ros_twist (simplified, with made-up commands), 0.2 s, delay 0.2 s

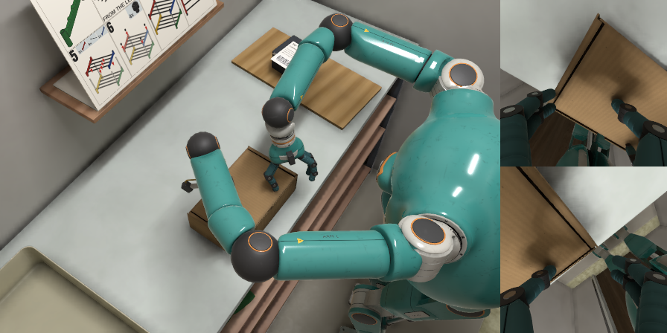R 388 40 101, -26 7 -96, -75 -64 15, 81, tips 0 -49 146, 12 49 146, -12 48 147. L 507 201 104, -24 9 -97, 27 -95 -15, 82, tips 0 50 145, 12 -49 147, -12 -49 146. Base. Camera 229 743 1195, 21 -53 -82, -93 -37 0

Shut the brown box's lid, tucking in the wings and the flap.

right_twist: {linear: {x: -0.001, y: -0.003, z: 0.036}, angular: {x: 0.00, y: 0.00, z: 0.00}}
right_gripper: {position: 0.082}
right_thumb: {thumb_x: 0.000, thumb_y: 0.000, thumb_z: 0.000}
right_index: {index_x: 0.000, index_y: 0.000, index_z: 0.000}
right_middle: {middle_x: 0.000, middle_y: 0.000, middle_z: 0.000}
left_twist: {linear: {x: -0.002, y: 0.002, z: 0.041}, angular: {x: 0.00, y: 0.00, z: 0.00}}
left_gripper: {position: 0.088}
left_thumb: {thumb_x: 0.000, thumb_y: 0.000, thumb_z: 0.000}
left_index: {index_x: 0.000, index_y: 0.000, index_z: 0.000}
left_middle: {middle_x: 0.000, middle_y: 0.000, middle_z: 0.000}
cmd_vel: {linear: {x: 0.000, y: 0.000}, angular: {z: 0.00}}
